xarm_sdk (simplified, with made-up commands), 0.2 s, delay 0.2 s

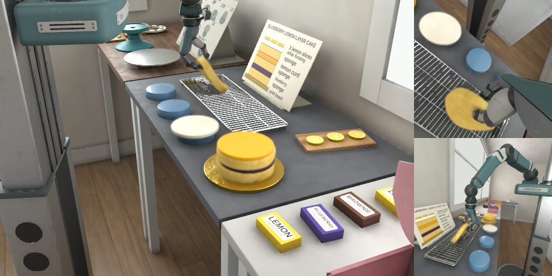R 355 500 996, 58 14 -80, -78 -19 -60, 16, tips 15 30 124, 21 59 125, 4 62 125. Camera 269 -979 1469, 6 89 -46, 100 -7 -1
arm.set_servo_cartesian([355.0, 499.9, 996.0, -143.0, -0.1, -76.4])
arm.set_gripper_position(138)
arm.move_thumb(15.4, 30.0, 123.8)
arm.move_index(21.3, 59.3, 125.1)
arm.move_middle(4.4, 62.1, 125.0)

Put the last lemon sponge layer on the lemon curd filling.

arm.set_servo_cartesian([371.9, 469.8, 1049.6, -143.0, -0.1, -78.5])
arm.set_gripper_position(131)
arm.move_thumb(15.2, 29.9, 124.2)
arm.move_index(21.3, 58.4, 125.1)
arm.move_middle(4.4, 60.9, 124.8)
